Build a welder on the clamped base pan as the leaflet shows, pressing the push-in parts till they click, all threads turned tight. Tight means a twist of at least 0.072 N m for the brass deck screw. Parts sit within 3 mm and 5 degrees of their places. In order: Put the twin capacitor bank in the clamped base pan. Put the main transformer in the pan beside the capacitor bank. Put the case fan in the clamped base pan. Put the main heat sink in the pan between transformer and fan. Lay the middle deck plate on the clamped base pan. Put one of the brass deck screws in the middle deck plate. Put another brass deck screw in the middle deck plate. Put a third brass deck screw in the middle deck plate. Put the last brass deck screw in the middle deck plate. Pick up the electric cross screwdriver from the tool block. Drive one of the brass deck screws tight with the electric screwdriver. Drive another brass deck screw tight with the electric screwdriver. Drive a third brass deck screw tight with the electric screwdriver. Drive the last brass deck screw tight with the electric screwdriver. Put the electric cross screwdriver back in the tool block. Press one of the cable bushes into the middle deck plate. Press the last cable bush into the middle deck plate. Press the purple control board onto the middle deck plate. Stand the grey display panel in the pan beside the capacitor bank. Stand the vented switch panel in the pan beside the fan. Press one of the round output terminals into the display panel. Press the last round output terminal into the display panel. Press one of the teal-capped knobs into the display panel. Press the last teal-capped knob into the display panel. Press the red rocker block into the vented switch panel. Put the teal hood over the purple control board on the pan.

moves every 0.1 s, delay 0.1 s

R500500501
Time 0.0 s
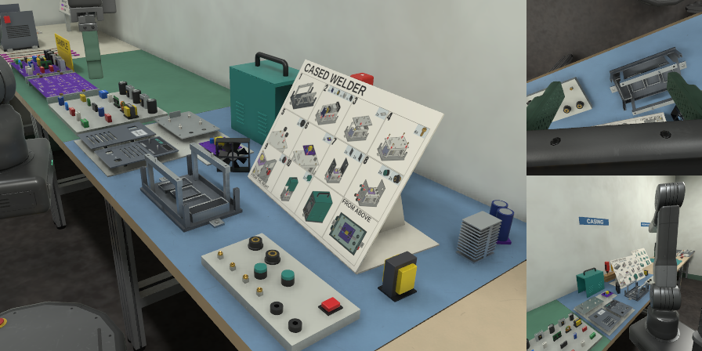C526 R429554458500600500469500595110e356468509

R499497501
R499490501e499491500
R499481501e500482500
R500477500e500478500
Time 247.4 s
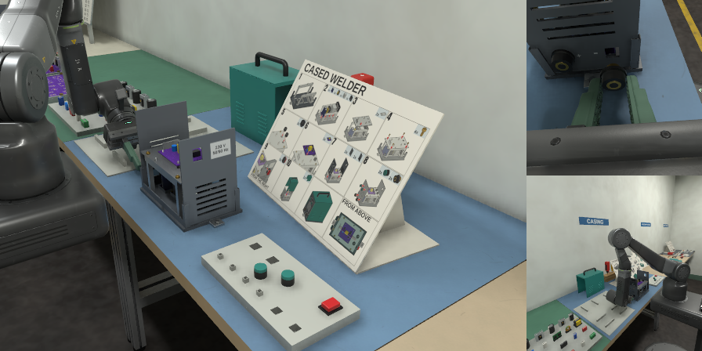C526 R431628518549549428417500444025e388509553

R504499494
R501499497
hold
hold
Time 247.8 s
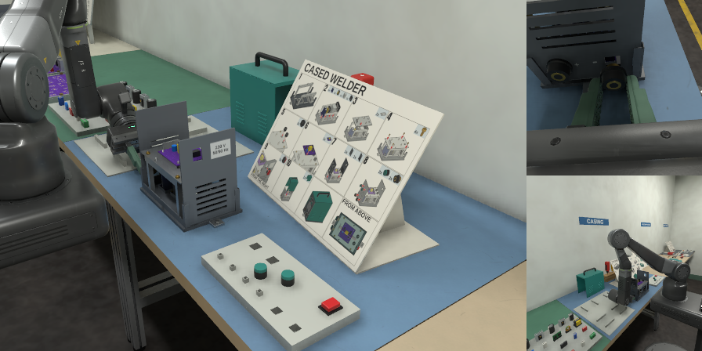C526 R433628515549549428417500444025e391509553

hold
hold
R501500498
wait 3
R501499498499500500500
R502499496
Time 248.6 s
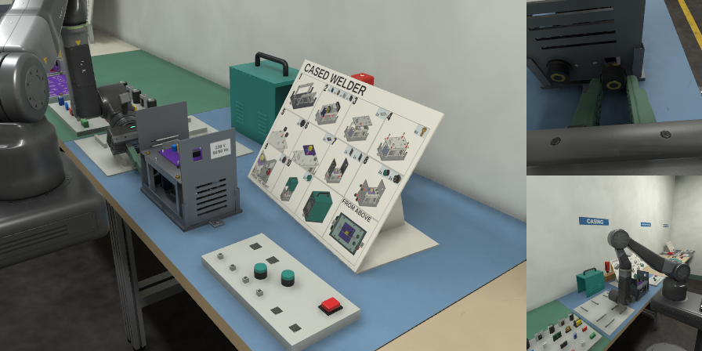C526 R433628515549549428417500444025e391509554

R504500494
R505500492500499500500
R505500491
R505499491
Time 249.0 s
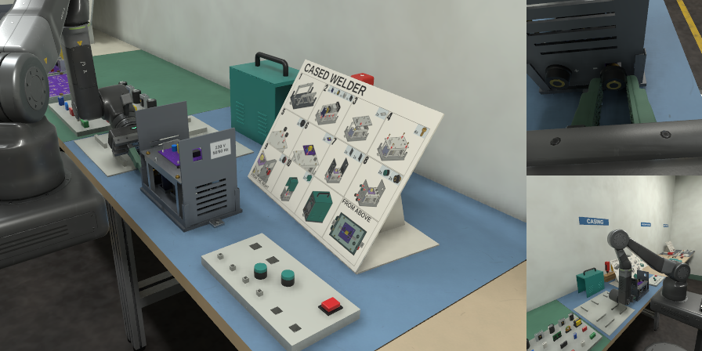C526 R435628513550548428418500443025e392510554

R506499491
R507499489
R508499487
R509499486
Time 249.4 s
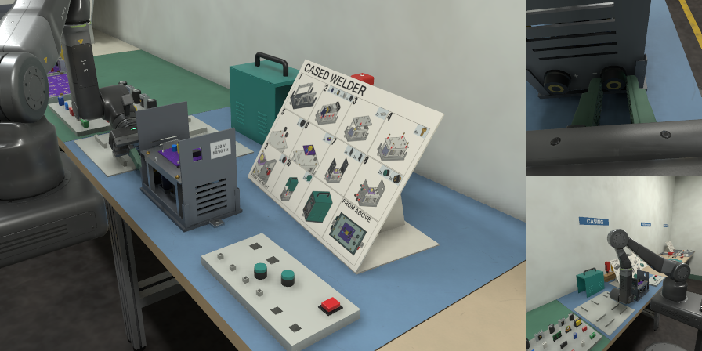C526 R435628512550550429418500443025e394509553

R509500487498500499500
hold
hold
R504500493499500500500
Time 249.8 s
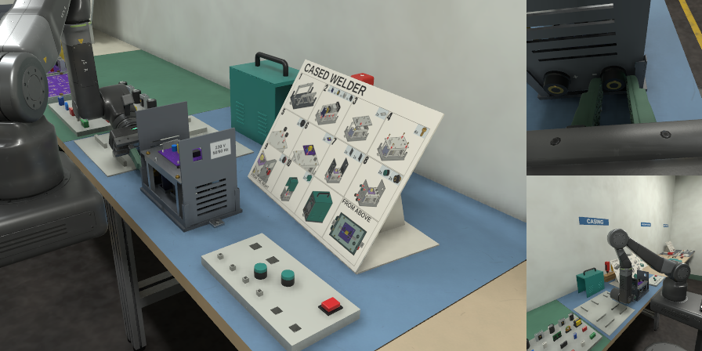C526 R435628512549550429418500443025e394508553

R501500498500500500510
R500500499500500500509
hold
hold
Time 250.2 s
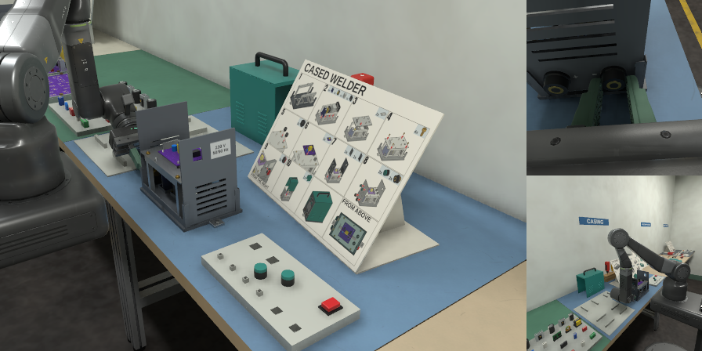C526 R435628512549550429418500443025e394508553

hold
hold
R500499500
R497497503
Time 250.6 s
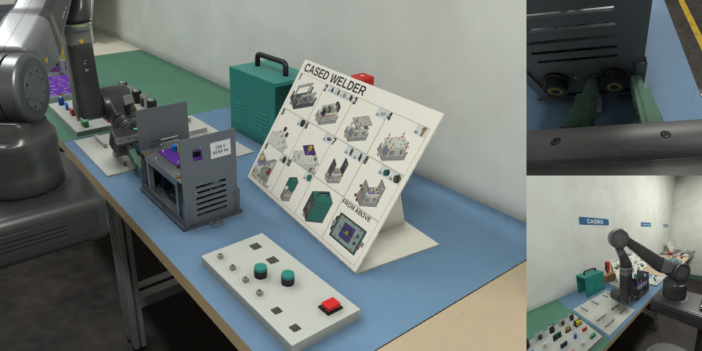C526 R436628512549550429418500443034e394509553

R494493507
R491485511500501501500
R490476512501504502500
R491465509502507504500
